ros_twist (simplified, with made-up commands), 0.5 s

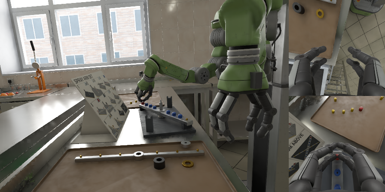R 594 -93 88, 33 -51 -79, -84 -54 0, 0, tips 18 -6 147, 18 7 147, -18 10 147, -18 -8 146. L 343 611 149, 0 0 -100, -98 -18 0, 55, tips 19 36 146, 18 -35 146, -18 -36 146, -18 35 146. Base. Camera 537 1016 327, 3 -98 -20, -100 -2 -7

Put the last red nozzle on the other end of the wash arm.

right_twist: {linear: {x: 0.006, y: -0.072, z: 0.102}, angular: {x: 0.00, y: 0.00, z: 0.19}}
right_gripper: {position: 0.044}
right_thumb: {thumb_x: 0.000, thumb_y: -0.050, thumb_z: 0.001}
right_index: {index_x: 0.000, index_y: 0.050, index_z: 0.003}
right_middle: {middle_x: 0.000, middle_y: 0.046, middle_z: 0.003}
right_ring: {ring_x: 0.000, ring_y: -0.044, ring_z: 0.001}
left_twist: {linear: {x: 0.001, y: 0.001, z: -0.001}, angular: {x: 0.00, y: 0.00, z: 0.00}}
left_gripper: {position: 0.055}
left_thumb: {thumb_x: 0.000, thumb_y: 0.000, thumb_z: 0.000}
left_index: {index_x: 0.000, index_y: 0.000, index_z: 0.000}
left_middle: {middle_x: 0.000, middle_y: 0.000, middle_z: 0.000}
left_ring: {ring_x: 0.000, ring_y: 0.000, ring_z: 0.000}
cmd_vel: {linear: {x: 0.000, y: 0.000}, angular: {z: 0.000}}
